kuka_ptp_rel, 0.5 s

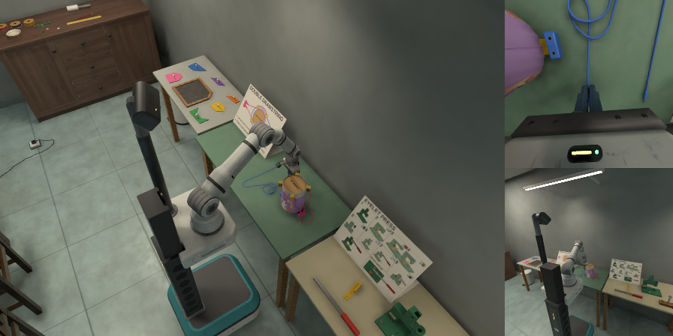R joints -13 61 85 1 34 -166, 653 139 56, 1 1 -100, 2 100 1, 3. Torso joints 611. Base. Camera -224 -936 1718, 33 57 -76, 86 -52 -2

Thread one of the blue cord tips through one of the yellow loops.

PTP_REL {A1 -0.40, A2 -7.48, A3 -1.39, A4 -0.11, A5 8.85, A6 0.54}
GRIP(0.0)
